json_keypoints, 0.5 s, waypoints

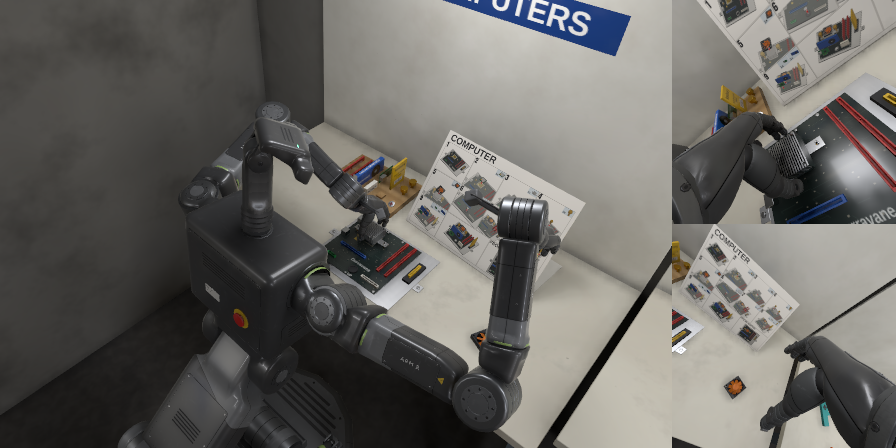R 341 -444 334, 0 0 -100, 100 0 0, 96, tips 15 -12 123, 21 106 124, 4 106 125, -13 107 122, -28 104 102. L 441 3 50, -2 2 -100, -100 1 2, 73, tips 15 -3 124, 23 -91 125, 7 -91 125, -10 -39 65, -21 -38 59. Base. Camera -424 -666 1110, 53 49 -69, 69 -72 1
{"right": {"points": [341.3, -444.4, 453.8, 283.0, -444.3, 333.9, 399.0, -444.3, 333.6], "thumb": [14.9, -12.0, 123.1], "index": [21.1, 105.6, 124.2], "middle": [3.9, 106.3, 125.3], "ring": [-12.6, 106.7, 121.6], "little": [-28.2, 104.3, 102.2]}, "left": {"points": [443.5, 0.7, 169.6, 394.8, 3.2, 50.6, 487.3, 2.1, 48.7], "thumb": [14.9, -3.0, 124.0], "index": [23.4, -90.7, 125.4], "middle": [6.5, -90.6, 125.5], "ring": [-9.7, -39.4, 65.3], "little": [-21.3, -38.3, 58.6]}, "base": [0.0, 0.0, 0.000]}

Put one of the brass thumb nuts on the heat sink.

{"right": {"points": [341.2, -444.3, 453.8, 283.0, -444.3, 333.8, 399.0, -444.3, 333.7]}, "left": {"points": [458.2, 28.1, 209.6, 421.8, 35.8, 90.4, 490.1, 25.3, 88.9], "thumb": [15.0, -17.0, 124.1], "index": [23.4, -78.1, 125.4], "middle": [6.5, -78.2, 125.5], "ring": [-9.7, -40.5, 65.6], "little": [-21.1, -38.4, 59.0]}}
